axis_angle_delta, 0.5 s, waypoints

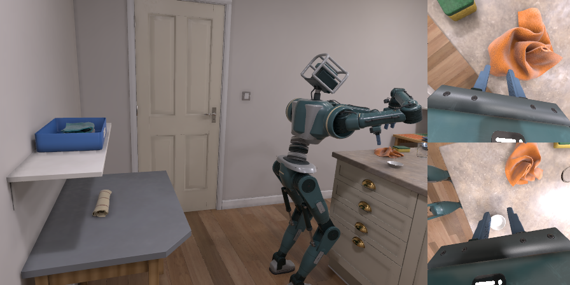R 449 -155 1136, 14 22 -96, 99 1 15, 36. L 621 64 975, 19 -20 -96, -72 -70 1, 36. Base. Camera -1049 -1551 1426, 27 93 -24, 96 -26 4

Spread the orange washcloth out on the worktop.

right position: 0.0 0.0 0.0; rotation: 0.07 0.05 -1.00 0.1
left position: 0.7 -0.7 -4.2
base: 0.0 0.0 0.0
